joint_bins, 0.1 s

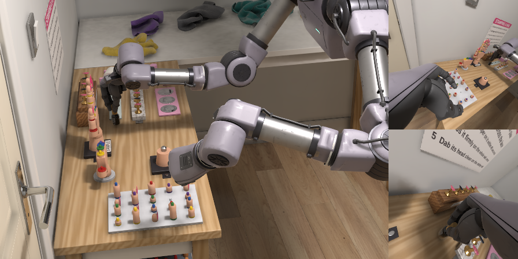R joints 33 -9 66 -41 -80 62, 630 -280 63, 2 -2 -100, 54 -84 2, 5, tips 15 35 124, 21 53 125, 5 58 124, -12 43 56, -28 40 51. L joints 3 58 114 95 -68 23, 442 311 182, -29 -67 -69, -96 25 16, 23, tips 15 -20 125, 23 -73 125, 5 -43 74, -11 -40 66, -27 -38 59. Torso joints 489. Base. Camera 565 1565 949, -9 -88 -47, -99 13 -5

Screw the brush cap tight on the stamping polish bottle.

128 128 127 128 128 128 0 128 128 128 128 128 128 128 128 128 128 128 128 128 128 128 129 128 128 128 127 128 63 128 128 128 128 128 128 128 128 128 128 128 128 128 128 128 128 128 128 128
